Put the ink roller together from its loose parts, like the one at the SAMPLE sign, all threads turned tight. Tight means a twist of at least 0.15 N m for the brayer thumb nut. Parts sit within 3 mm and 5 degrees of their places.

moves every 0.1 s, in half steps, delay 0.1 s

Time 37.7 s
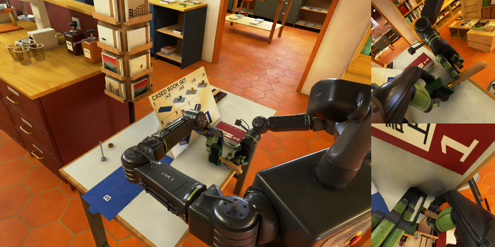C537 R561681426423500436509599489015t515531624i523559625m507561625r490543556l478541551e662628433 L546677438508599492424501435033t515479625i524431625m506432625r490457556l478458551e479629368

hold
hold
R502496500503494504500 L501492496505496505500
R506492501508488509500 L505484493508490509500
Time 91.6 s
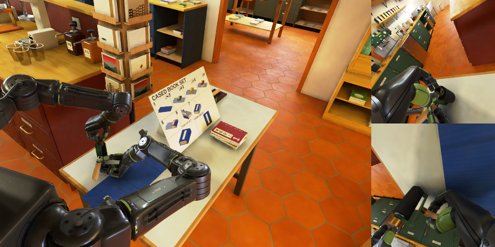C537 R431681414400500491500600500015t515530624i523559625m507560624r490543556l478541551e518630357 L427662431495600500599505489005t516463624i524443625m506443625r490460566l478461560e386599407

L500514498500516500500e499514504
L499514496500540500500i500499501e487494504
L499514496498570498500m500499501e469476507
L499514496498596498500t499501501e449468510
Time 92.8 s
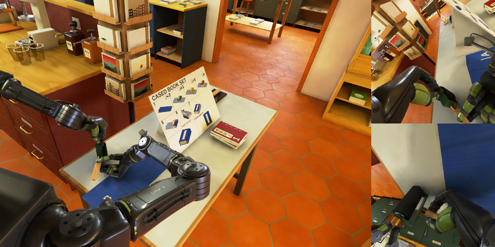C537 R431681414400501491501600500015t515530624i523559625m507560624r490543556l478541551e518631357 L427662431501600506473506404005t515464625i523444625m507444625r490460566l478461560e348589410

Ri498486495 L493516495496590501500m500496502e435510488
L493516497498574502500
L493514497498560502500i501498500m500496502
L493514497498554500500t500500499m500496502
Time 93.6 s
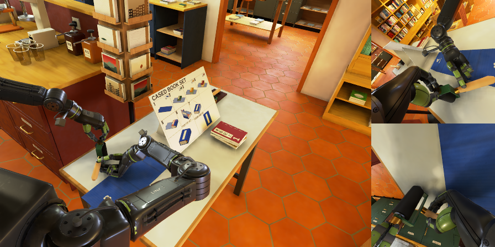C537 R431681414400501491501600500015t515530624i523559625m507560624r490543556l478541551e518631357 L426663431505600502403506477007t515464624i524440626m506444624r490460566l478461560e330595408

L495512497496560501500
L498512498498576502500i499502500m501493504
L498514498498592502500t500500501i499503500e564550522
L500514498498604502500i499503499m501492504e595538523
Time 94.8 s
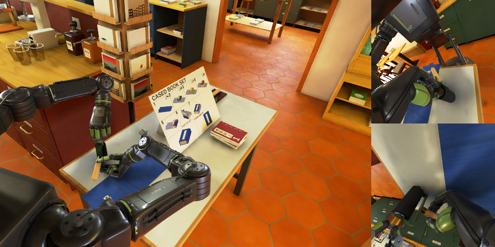C537 R431681414400500491500600500015t515530624i523559626m507560624r490543556l478541551e518631357 L427663432501600495498506600006t515464625i524443626m506445624r490460566l478461560e375613412

Lt501499500m501488506
Lm501487506
L498508498
L497502496t500499500
L497498496500500502500t500499500m501486506
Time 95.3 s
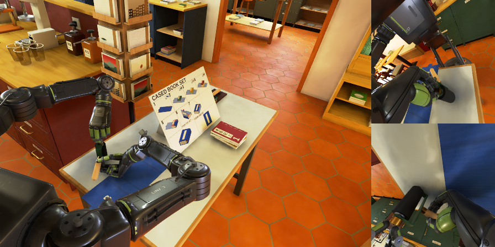C537 R431681414400501491501600500015t515530624i523559626m507560624r490543556l478541551e518631357 L427663432501600495502505600005t515464624i524442625m506445624r490460566l478461560e376613412

L497494496
L497488496t500501500i500499500
L497482496t500501500m500501499
L497484496i501499501m500509496
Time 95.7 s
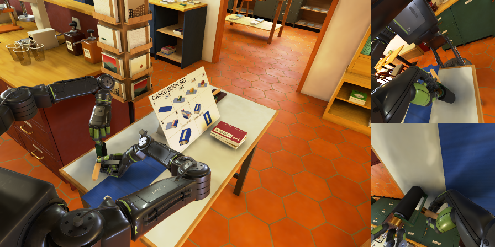C537 R431681414400501491501600500015t515530624i523559626m507560624r490543556l478541551e518630357 L427661432500600495502505600010t515463624i523444625m507432630r490460566l478461560e375613412

L497492496m499510496
L498496498500484500500
L498496498500460500500m500503499e459496509
L496498499500430500500
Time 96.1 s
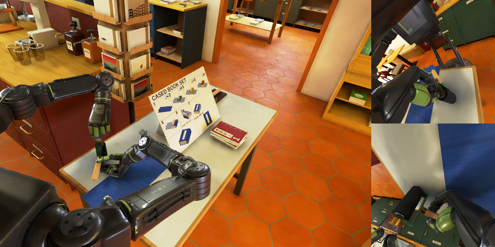C537 R431681414400500491500600500015t515530624i523559626m507560624r490543556l478541551e518630357 L427659431500600495498505600007t515464624i524443626m506441626r490460566l478461560e374612412

L494498499502404500500e385498513
L493500497502390500500
L495498497500388498500e371486491
L497496496500392498500
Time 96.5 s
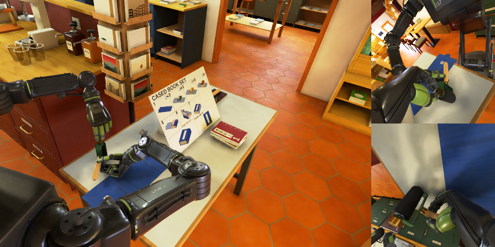C537 R431681414400501491501600500015t515530624i523559626m507560624r490543556l478541551e518630357 L426660431502600497438504578006t515464624i524443626m507442626r490460566l478461560e351611414

L497496496502396498500
L500496498502408498500e438452478
L500496498502424498500
L501496496502434498500e485438482
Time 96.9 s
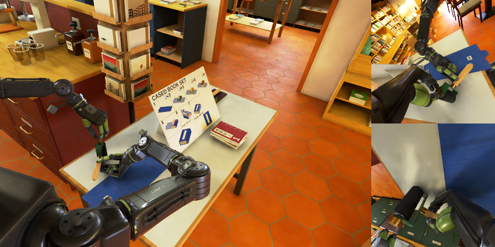C537 R431681414400501491501600500015t515530624i523559626m507560624r490543556l478541551e518630357 L426659431504600499401504514006t515464624i524443626m507443626r490460566l478461560e332603410

L501498496500438498500e503424481
Rt504529488i498485494m499486493 L499498496500442498500
L500498498500446500500
L499498496500446500500e517476495
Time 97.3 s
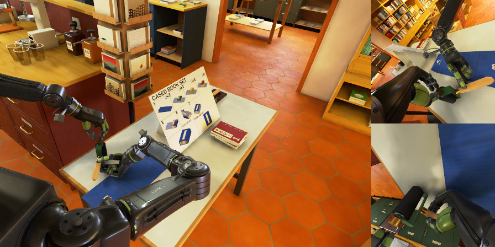C537 R431681414400501491501600500015t515530624i523559625m507560624r490543556l478541551e518630357 L426659431505600502405505469006t515464624i524443626m507443626r490460566l478461560e332588406

L502498498500446500500e505514507
L500498500500438500500e509542519
L502496500500418500500e536534522
L504496497502400498500
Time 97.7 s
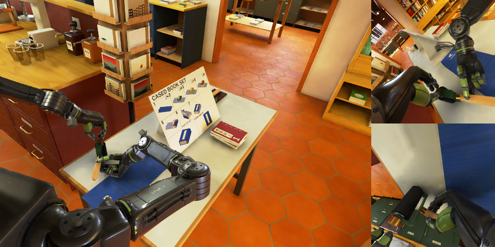C537 R431681414400501491501600500015t515530624i524559625m507560624r490543556l478541551e518630357 L426659430503600503426504433006t515464624i524443626m507443626r490460566l478461560e334588407

L506496497502392498500e599488512
L504498497502388500500
L504498497500388500500e618494501
L502498498500386500500e616500493
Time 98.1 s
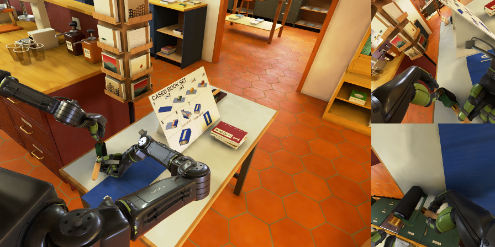C537 R431681414400501491501600500015t516530624i524559625m507560624r490543556l478541551e518631357 L426659431502600505484505401006t515464624i524443626m507443626r490460566l478461560e352588410

L500498498500388502500e607504487
L500500498498388502500
L500502500498386500500e587526486
L500506498500394500500
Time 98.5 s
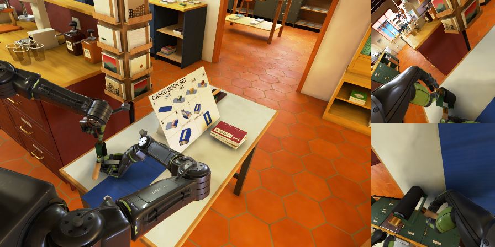C537 R431681414400500491500600500015t516530624i524559625m507560624r490543556l478541551e518631357 L427659431496600504570505429006t515464624i524443626m507443626r490460566l478461560e375590408

L500504498500416500500e544548497
L498504498500442500500
L496502501500470500500
hold
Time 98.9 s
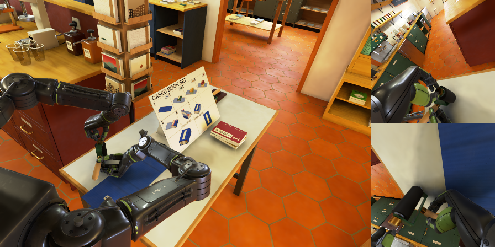C537 R431681414400500491500600500015t516530624i524559625m507560624r490543556l478541551e518631357 L427660431495600500599505485006t515464624i524443626m507443626r490460566l478461560e385598407

L498498498
hold
L498500498
L496508499
L496514499
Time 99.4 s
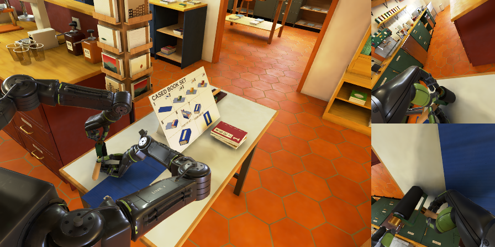C537 R431681414400500491500600500015t516530624i524559625m507560624r490543556l478541551e518631357 L427660431495600500599505489006t515464624i524443626m507443626r490460566l478461560e386598407

R500498498 L498516500500498500500
R500496498500500498500 L500514498500506500500e499520504
R500496498499500496500 L502512498500528498500e489506506
L500512498500554498500e479482506
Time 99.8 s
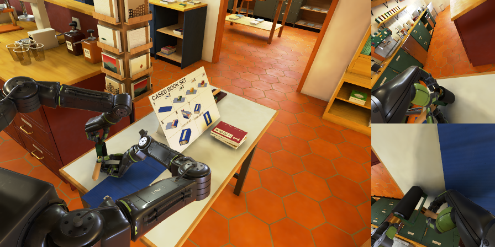C537 R432681414400501491501600500015t516530624i524559625m507560624r490543556l478541551e518630357 L427663431494600501599506488006t515464624i524443626m506444624r490460566l478461560e386601407

L497512496500584498500i499500500m500498502e461470508
L497510496500606500500m500497502e441468512
L497510494498614500500t498500500m500495503e427470512
L495510495498614500500i500500499e416472510
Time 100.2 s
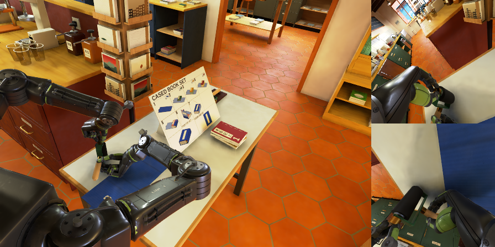C537 R432681414400502491502600500015t516530624i524559625m508560624r490543556l478541551e518630357 L427663431496600504577506436004t516463624i523442626m506446623r490460566l478461560e377594409

L495510495498616500500t498500501m500494504e402478508
R500498500500500498500 L495510495498616500500m501494504e391490506
L493510497498616500500t498501501i500501500m501493505e383500501
L491510497500612500500e384512497
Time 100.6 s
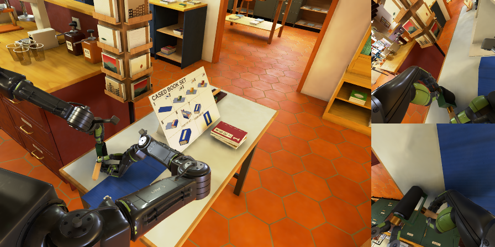C537 R432681414400502491502600500015t516530624i524559625m508560624r490543556l478541551e518630357 L427663431499600505504505400004t516463625i524442625m506445624r490460566l478461560e357589410

L493512497500604500500t497502500m501492504e399518492
L493512497498598500500m501492504e421514489
L493512497498584500500m501491504e447508488
L494512499498566500500m501491505
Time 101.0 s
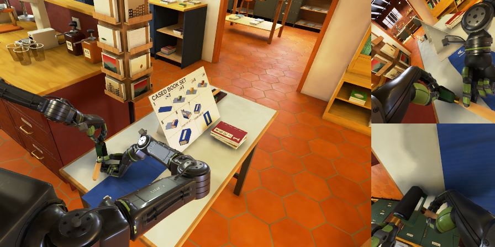C537 R432681414400503491503600500015t516530624i524559625m508560624r490543556l478541551e518629357 L426663431503600504433505426005t515463625i524442625m506445624r490460566l478461560e336590408

L496512499498556500500
L496512499498554500500t500501500m501491505
L496512499498554500500t501500500i500502500m501490505e487546510
L496512499498556502500
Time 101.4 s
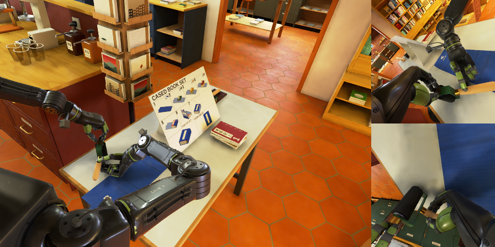C537 R432681414400503491503600500015t516530624i524559625m508560624r490543556l478541551e518629357 L426663431505600503408506462006t513464625i524442626m506444625r490460566l478461560e332590407

L496512499498556500500t501499500
L497514496498558500500t501499500m501490505
L498514498498566502500i499503499
L498514498498582502500m500489505
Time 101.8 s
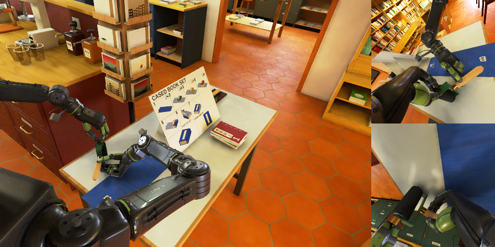C537 R432681414400503491503600500015t516530624i524559625m508560624r490543556l478541551e518629357 L426663432506600501400506502006t514464625i524442626m506444625r490460566l478461560e330603409

L498514498496596503500e575550522
L500514498498606502500e601532520
L500514498498612502500e626522516
L500514498499614504500m501489505e643516505
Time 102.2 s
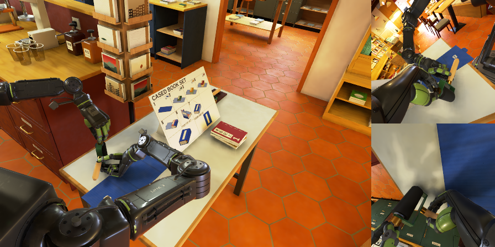C537 R432681414400503491503600500015t515530624i524559625m508560624r490543556l478541551e518629357 L426663432505600498423505563006t515464625i524442626m506444625r490460566l478461560e344612414

R500496500500500498500 L501514496499610504500i500504498m501488505e642508491
L499512496498590502500
L497512496500564502500
R498498498 L497512496501534504500
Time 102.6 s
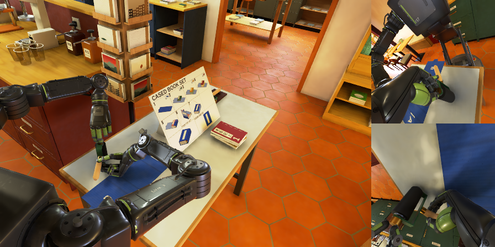C537 R432681414400503491503600499015t515530624i524559625m508560624r490543556l478541551e518629357 L427663432502600495488506599005t515464625i524442625m506444625r490460566l478461560e371613413

Li499503499m502487506
Lm502486506
Lt501500499i498503499
L495510497
L495506497i498504499m501485506
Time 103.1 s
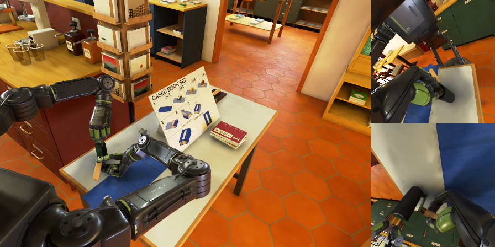C537 R432681414400503491504600499015t515530624i524559625m508560624r490543556l478541551e518629357 L427663432500600494502506600005t515464625i524442625m506444624r490460566l478461560e376613412

L495500497
L495496497
L497492494t499500501i501498501
L497486496i501497501m501493502
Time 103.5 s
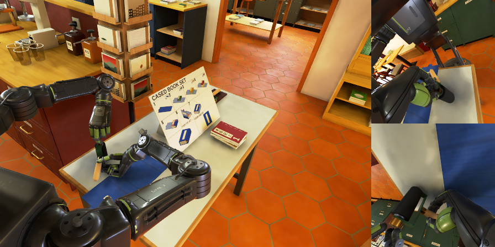C537 R432681414400504491504600499015t515530624i524559625m508561625r490543556l478541551e518629357 L426662432500600495502505600007t516464624i522446624m507437628r490460566l478461560e376612412

L497482496i501497501m499509497
L497486496m499512496
L497492496500494500500m499510496
L498496498500474500500
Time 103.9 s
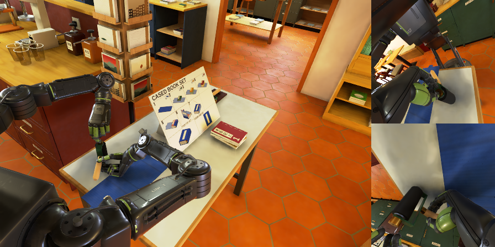C537 R432681414400503491504600499015t515530624i524559625m508561624r490543556l478541551e518629357 L426660432499600495502505600010t515464625i523443625m507435628r490460566l478461560e375611412

L496498499502450498500e443498513
L494498499502420500500
L493498497500398500500
R498496498 L495496497500388498500e366492498
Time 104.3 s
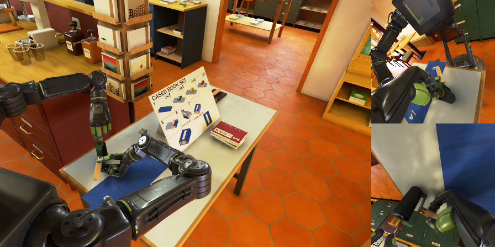C537 R432681414400503491503600499015t515530624i524559625m508561624r490543556l478541551e518629357 L426659432501600496467504594006t515464625i523443625m506442625r490460566l478461560e363611414

L495498497502388498500
L497496496502392498500e396470481
L499498496500400498500
L499496496502414498500
